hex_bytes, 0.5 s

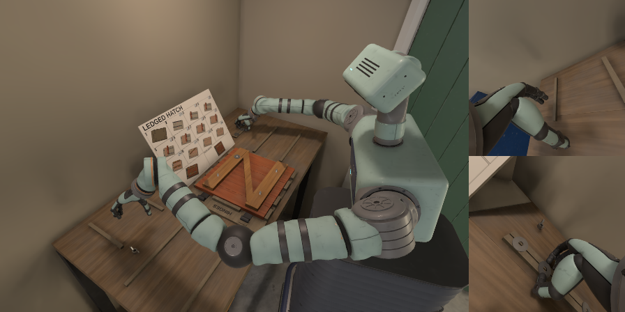R 53 708 1184, -2 100 1, -85 -3 52, 13, tips 14 21 90, 15 56 91, 5 37 58. L -301 605 507, -1 100 0, 100 1 7, 74, tips 12 4 104, 18 -82 105, 3 -83 105. Base. Camera 713, 1 60 80, 100 -1 0

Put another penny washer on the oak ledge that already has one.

87A7D45C3800800800FFF800800800800800800800800800800800800800800800141800800800800800800800800800800800800
